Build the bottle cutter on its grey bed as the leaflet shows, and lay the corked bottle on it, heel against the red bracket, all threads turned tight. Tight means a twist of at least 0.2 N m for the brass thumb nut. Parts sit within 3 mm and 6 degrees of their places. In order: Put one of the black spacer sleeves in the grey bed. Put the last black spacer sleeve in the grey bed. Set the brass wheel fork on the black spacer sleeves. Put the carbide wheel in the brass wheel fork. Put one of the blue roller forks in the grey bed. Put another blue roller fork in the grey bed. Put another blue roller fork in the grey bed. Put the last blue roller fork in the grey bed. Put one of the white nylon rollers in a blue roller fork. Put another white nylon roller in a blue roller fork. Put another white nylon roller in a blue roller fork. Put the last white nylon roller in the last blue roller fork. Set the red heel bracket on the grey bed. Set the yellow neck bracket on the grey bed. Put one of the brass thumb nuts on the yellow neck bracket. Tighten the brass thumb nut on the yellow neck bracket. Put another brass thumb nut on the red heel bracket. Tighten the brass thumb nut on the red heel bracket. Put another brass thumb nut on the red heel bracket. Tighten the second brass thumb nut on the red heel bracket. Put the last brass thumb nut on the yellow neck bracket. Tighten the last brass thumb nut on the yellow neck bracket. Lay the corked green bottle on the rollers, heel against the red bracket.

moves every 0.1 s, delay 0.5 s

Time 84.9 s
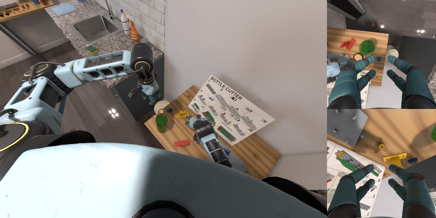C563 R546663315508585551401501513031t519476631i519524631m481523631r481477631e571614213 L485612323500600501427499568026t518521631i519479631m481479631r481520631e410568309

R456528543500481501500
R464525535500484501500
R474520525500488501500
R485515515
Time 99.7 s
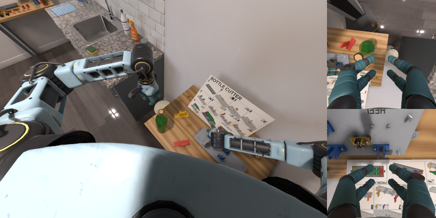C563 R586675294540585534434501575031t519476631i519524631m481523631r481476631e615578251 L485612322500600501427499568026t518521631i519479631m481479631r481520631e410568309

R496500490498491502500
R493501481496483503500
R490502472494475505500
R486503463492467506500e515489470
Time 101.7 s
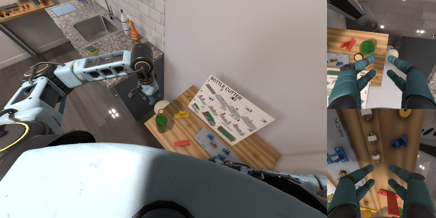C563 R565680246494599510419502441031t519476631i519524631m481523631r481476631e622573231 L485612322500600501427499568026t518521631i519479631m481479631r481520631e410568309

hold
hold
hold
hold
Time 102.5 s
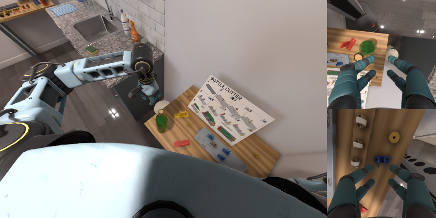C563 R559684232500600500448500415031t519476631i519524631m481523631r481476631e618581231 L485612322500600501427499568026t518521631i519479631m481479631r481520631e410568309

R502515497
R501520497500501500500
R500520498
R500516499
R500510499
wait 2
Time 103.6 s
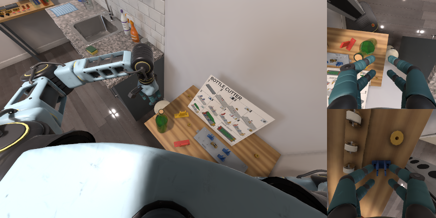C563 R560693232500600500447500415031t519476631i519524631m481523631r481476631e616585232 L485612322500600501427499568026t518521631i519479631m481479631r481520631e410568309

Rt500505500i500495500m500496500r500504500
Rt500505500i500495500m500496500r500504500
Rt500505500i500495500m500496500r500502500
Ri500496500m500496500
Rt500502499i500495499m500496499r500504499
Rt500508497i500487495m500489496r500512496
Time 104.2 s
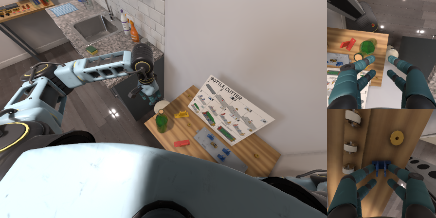C563 R560693232500600500447500415025t519480631i519521631m481521631r481482631e616585232 L485612322500600501427499568026t518521631i519479631m481479631r481520631e410568309

R499498500500499500500t500512495i500481491m500484493r500517492
R499495501t500511495i500483492m500488494r500513493
R500489506500495500500t500511496i500484493m500493497r500507497
R501481513500489500500i500485494m500495498r500505498
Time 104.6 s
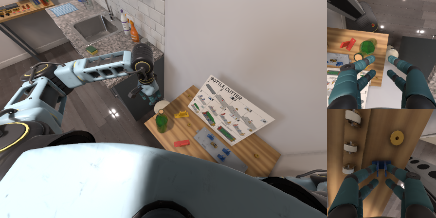C563 R560693232500600500447500415016t519484631i519517631m481516631r481486631e616585232 L485612322500600501427499568026t518521631i519479631m481479631r481520631e410568309

R503475523500480500500t500510497
R505470535500471499500
R507471545500463499500t500509497i500486495m500496499e510479513
R509475554500458500500t500508497i500487495r500503499e508479518
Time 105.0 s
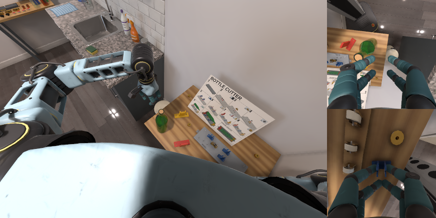C563 R560692232500600500448500415013t519485630i519515631m481507627r481495627e616585232 L485612322500600501427499568026t518521631i519479631m481479631r481520631e410568309

R511483559500455500500i500488495m500498499r500502499
R512491563500454500500t500507498i500489497r500501500
R513500564500454500500t500506498i500490497m500499500r500501500e495490533
R513507563500455500500e491496532
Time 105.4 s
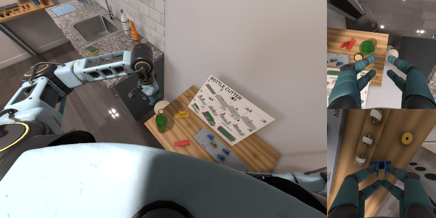C563 R561685238500600500464500407014t519485631i519515631m481507628r481495627e619580235 L485612322500600501427499568026t518521631i519479631m481479631r481520631e410568309

R512512556501460500500t500505498i500491496m500500501r500501500e489499531
R511514546501467500500i500492497m500501500r500499500e488501529
R508513533501476500500
R505511520501485500500t500504499i500493498m500501500r500499500
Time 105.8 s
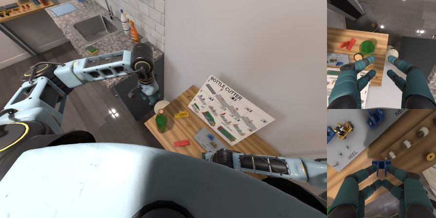C563 R565679257500600500512500401014t519485631i519516631m481508628r481494628e620574242 L485612322500600501427499568026t518521631i519479631m481479631r481520631e410568309

R502508509t500505499i500491497
Rt500506498i500490496m500498499r500502499
hold
R500500500i500491497m500499500r500501500
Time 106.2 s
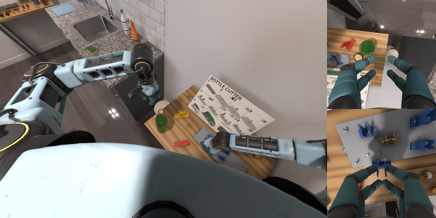C563 R569682275500600500555500416014t519485631i519516631m481509629r481494628e617573252 L484612322500600501427499568026t518521631i519479631m481479631r481520631e410568309

Rt500505498
hold
hold
Rm500501500
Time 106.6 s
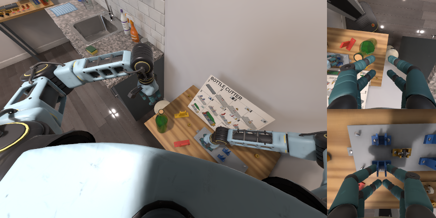C563 R570685280500600500565500424014t519485631i519516631m481509629r481493628e615574255 L484612322500600501427499568026t518521631i519479631m481479631r481520631e410568309

Rm500500499
hold
Rm500499500
Rt500506498i500490496m500498500r500501499
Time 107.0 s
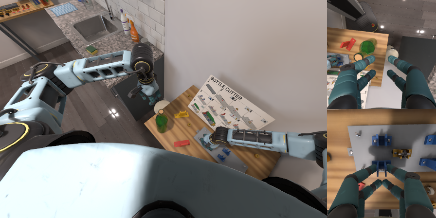C563 R570685281500600500565500424014t519485631i519516631m481509629r481494628e615574256 L484612322500600501427499568026t518521631i519479631m481479631r481520631e410568309

Rt500507498i500489496r500502499
R500500498499499499500m500498499
R500501497t500506498
R500502498i500490497m500499500r500501500
R500504498t500505498i500491497m500501500r500499500
R500505499
R500506499i500492497m500501500
R500506499i500491497m500499500r500501500
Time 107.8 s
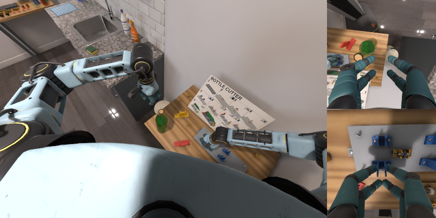C563 R570685281500600500566500424014t519485631i519516631m481508628r481494628e615574256 L484612322500600501427499568026t518521631i519479631m481479631r481520631e410568309

R500507499t500506498i500489496m500498499r500502499
R499506499t500507498i500488496m500497499r500503499
R499504499
R500502499
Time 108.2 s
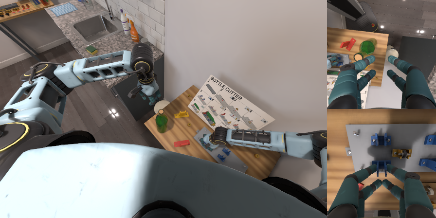C563 R570687280501600499566499425014t519485631i519516631m481509628r481493628e615574256 L484612322500600501427499568026t518521631i519479631m481479631r481520631e410568309

hold
Rt500506498i500490496m500499500r500501500
Rt500505498i500491496m500501500r500499500
Ri500492497
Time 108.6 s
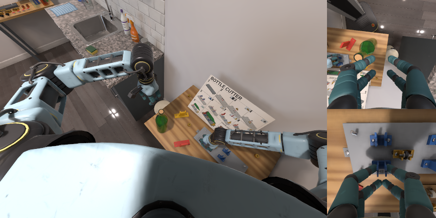C563 R570689280501600499566499425014t519485631i519516631m481508628r481494628e614576257 L484612322500600501427499568026t518521631i519479631m481479631r481520631e410568309

Rm500501500r500499500
Rt500506498i500491497m500499500r500501500
Rt500507498i500488496m500497499r500503499
Rt500508497i500487495m500496498r500504498
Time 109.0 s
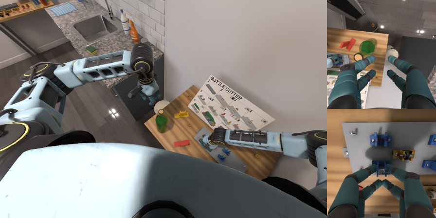C563 R571690280501600499566499425014t519485631i519516631m481509628r481494628e613576257 L484612322500600501427499568026t518521631i519479631m481479631r481520631e410568309

Rm500497499
Rt500504499i500494498m500499500r500501500
Rt500499500i500501500m500501500r500499500
Rt500498500i500502500m500503500r500497500
Rt500496500i500504500m500505500r500495500
Rt500491500i500509500m500511502r500486502
Ri500507500m500512502r500486502
Rt500495500i500505500m500510502r500488502
Rm500507501r500492501
Rm500504501r500495501
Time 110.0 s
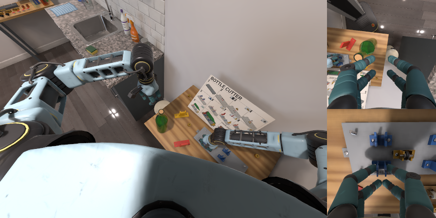C563 R571690280501600499566499425018t519483631i519517631m481510628r481493628e613576257 L484612322500600501427499568026t518521631i519479631m481479631r481520631e410568309

hold
R499498499
R499495499
R500489499m500501500
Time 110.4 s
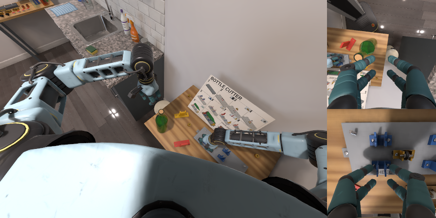C563 R571690280501600499566499425033t519475631i519525631m481522630r481479630e613576257 L484612322500600501427499568026t518521631i519479631m481479631r481520631e410568309

R500482498500502500500
R502478493501506499500
R504477486502512497500
R507481477504520494500
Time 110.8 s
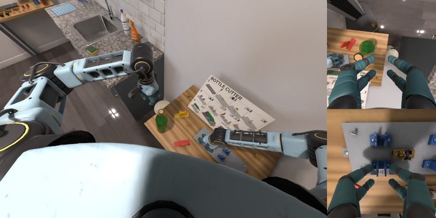C563 R570689280501600499566499425034t519475631i519525631m481524631r481475631e613576257 L484612322500600501427499568026t518521631i519479631m481479631r481520631e410568309

R510487468505529490500
R512493460505537487500
R513498455505543485500
R513500452504545484500
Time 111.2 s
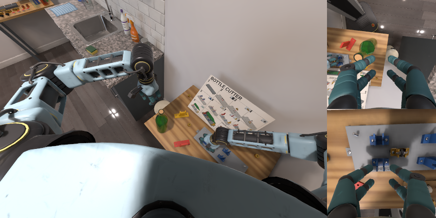C563 R571684279501600500563499423034t519475631i519525631m481525631r481475631e616573255 L485612322500600501427499568026t518521631i519479631m481479631r481520631e410568309

R512502451503546483500
R511502451500547483500
R510503452498547483500
R510503454495547484500
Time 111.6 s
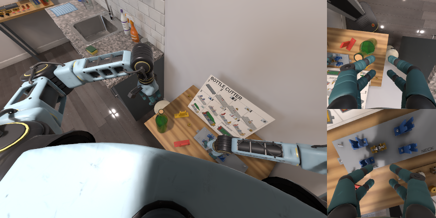C563 R574680269512599503535498406034t519475631i519525631m481525631r481475631e619573247 L484612322500600501427499568026t518521631i519479631m481479631r481520631e410568309

R510504456494545485500
R508506460493541487500
R506507467493534489500
R504508476494525492500
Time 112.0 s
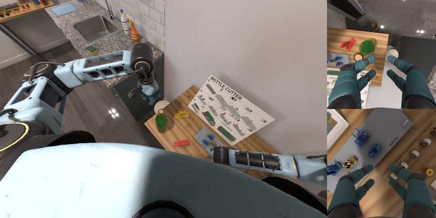C563 R579680254530595494483499401034t519475631i519525631m481525631r481475631e619578242 L485612322500600501427499568026t518521631i519479631m481479631r481520631e410568309

R502508485496515495500
R501506492498508498500
hold
hold
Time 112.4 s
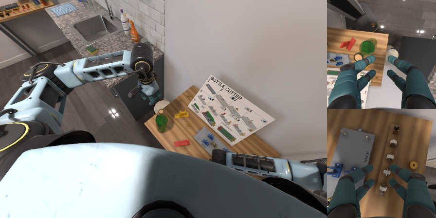C563 R582682239536589471438500421034t519475631i519525631m481525631r481475631e617582239 L485612322500600501427499568026t518521631i519479631m481479631r481520631e410568309

hold
hold
hold
hold
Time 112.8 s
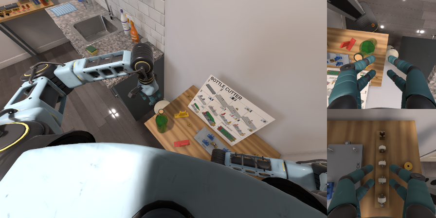C563 R583684234535585461425500434034t519475631i519525631m481525631r481475631e616584238 L485612322500600501427499568026t518521631i519479631m481479631r481520631e410568309

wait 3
R500504499
R500508498
R499514498
R499518498
R499517498
R499514498
R499508499
